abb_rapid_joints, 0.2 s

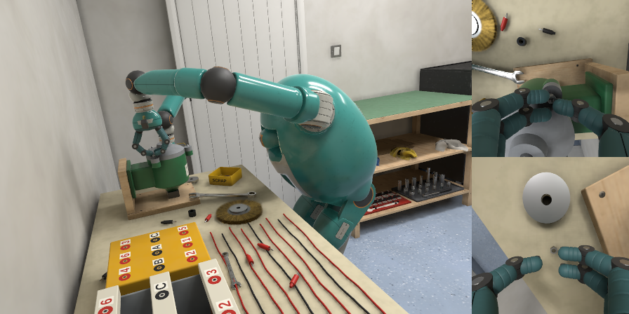R joints 128 61 -105 102 105 -68 -5, 516 -153 829, -1 0 -100, 39 92 -1, 18, tips 0 -18 130, 12 17 130, -12 17 130. L joints 135 45 -89 71 -67 94 44, 574 72 991, -3 2 -100, 99 -16 -3, 2, tips 0 12 130, 12 -9 131, -12 -6 129. Torso joints 377. Base. Camera 578 1176 1282, -23 -93 -29, -96 27 -12
T_ROB_R: MoveAbsJ [127.8,61.0,-105.4,101.6,104.5,-68.1,-5.5], vmax, fine, tool0;
T_ROB_R: g_MoveTo 18.1;
T_ROB_R: Set_thumb [0.0,-18.1,129.8];
T_ROB_R: Set_index [11.5,17.2,130.3];
T_ROB_R: Set_middle [-11.5,16.9,130.3];
T_ROB_L: MoveAbsJ [134.9,45.4,-88.9,71.0,-67.1,94.3,44.4], vmax, fine, tool0;
T_ROB_L: g_MoveTo 2.1;
T_ROB_L: Set_thumb [0.0,11.7,130.2];
T_ROB_L: Set_index [11.5,-9.3,131.3];
T_ROB_L: Set_middle [-11.5,-5.6,129.3];
Set_torso [377.0];
Set_base [0.0,0.0,0.0];

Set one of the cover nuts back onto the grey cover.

T_ROB_R: g_MoveTo 18.3;
T_ROB_R: Set_thumb [0.0,-18.3,130.0];
T_ROB_R: Set_index [11.5,17.3,130.3];
T_ROB_R: Set_middle [-11.5,17.0,130.2];
T_ROB_L: MoveAbsJ [134.7,45.4,-89.0,71.2,-67.2,94.1,44.5], vmax, fine, tool0;
T_ROB_L: g_MoveTo 0.0;
T_ROB_L: Set_thumb [0.0,8.8,128.2];
T_ROB_L: Set_index [11.5,-3.7,128.4];
T_ROB_L: Set_middle [-11.5,-5.9,129.3];
